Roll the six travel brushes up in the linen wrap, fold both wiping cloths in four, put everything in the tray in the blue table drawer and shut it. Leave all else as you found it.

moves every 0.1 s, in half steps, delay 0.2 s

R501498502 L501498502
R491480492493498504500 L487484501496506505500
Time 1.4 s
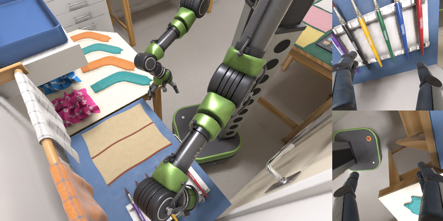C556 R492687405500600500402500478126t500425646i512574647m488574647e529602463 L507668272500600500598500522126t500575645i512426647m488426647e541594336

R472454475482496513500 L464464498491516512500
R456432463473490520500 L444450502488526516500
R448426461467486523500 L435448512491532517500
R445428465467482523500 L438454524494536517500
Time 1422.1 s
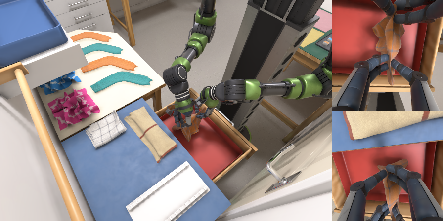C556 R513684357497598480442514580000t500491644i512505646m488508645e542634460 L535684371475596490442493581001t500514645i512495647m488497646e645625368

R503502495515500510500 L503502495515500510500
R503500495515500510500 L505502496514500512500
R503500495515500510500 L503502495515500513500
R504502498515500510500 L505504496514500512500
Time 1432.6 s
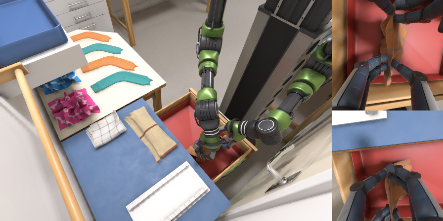C556 R534696326484598487442502582000t500491644i512505646m488508645e546633433 L557696341466594498443481580001t500514645i512495647m488497646e644622386

R503470500490500493500 L503470500490500493500
R504462498485500490500 L504460498487500491500
R502452497482500487500 L504450498485500490500
R503450495480500486500 L505448496484500488500
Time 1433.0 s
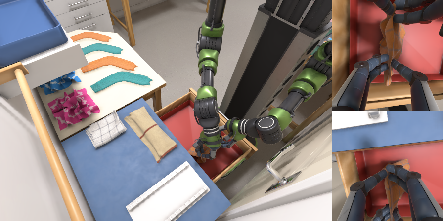C556 R535693326486598483442506581000t500491644i512505646m488508645e546634434 L557693340468595496443484581001t500513645i512495647m488497646e646622386

R506448492480500486500 L507446493483500486500
R510450490480500486500 L508448489483500486500
R512452484479500485500 L512450484483500486500
R515454479479500485500 L515454479482500487500
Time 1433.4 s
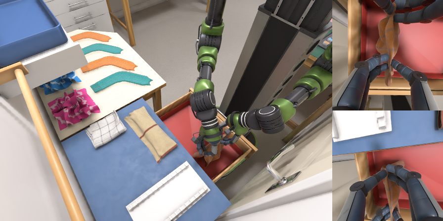C556 R536683324495596471443521580000t500491644i512505646m488508645e547634439 L558683339476596485442498582001t500513645i512494647m488497646e652621381

R518458474479500488500 L520458475482500487500
R522462472479500488500 L521460473483500486500
R524464470480500486500 L522462472483498486500
R522466469480500486500 L522464469485500487500
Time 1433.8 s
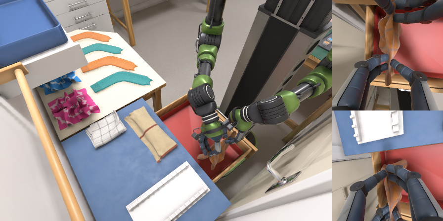C556 R538676320503592460446535577000t500491644i512505646m488508645e547634440 L561676335483596476442510581001t500513645i512494647m488497646e653621380

R523468467480500486500 L524468466485500487500
R525474464482500487500 L525472464485500487500
R527480462482500487500 L528478464485500487500
R529484459484500488500 L529484462484500488500
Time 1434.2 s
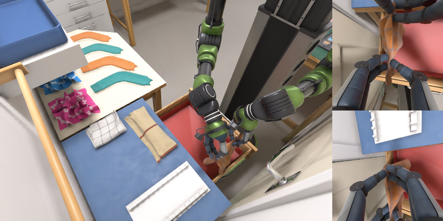C556 R543670314510586450449548572000t500491644i512505646m488508645e547634439 L565669329491594467444523579001t500513645i512494647m488497646e652621379

R529490459483500490500 L531490460484498488500
R532496459484500491500 L532494459486498488500
R530500458485500490500 L532498459486500488500
R530500458487500491500 L532500459488500489500
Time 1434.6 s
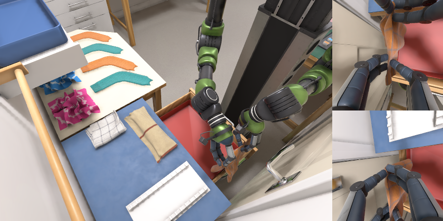C556 R549666306517578440454560565000t500491644i512505646m488508645e546634435 L571666320499590457446536576001t500513644i512494647m488497646e649622382

R529504459487500491500 L530504458487500491500
R529510459486500492500 L529510459487498491500
R526522467489500492500 L526522467489500492500
R520534472492500494500 L520534475492500494500
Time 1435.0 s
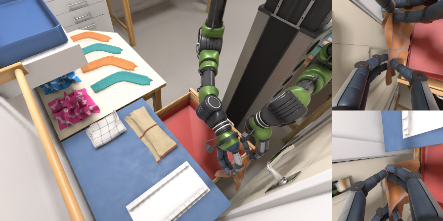C556 R554667299521573435457567561000t500491644i512505646m488508645e546633431 L576666313504587451448543573001t500513644i512494647m488496646e646622385

R513544485 L513544485495500497500
R509548491 L507548493
R504548498 L504548498498500499500
R501546498 L503546500
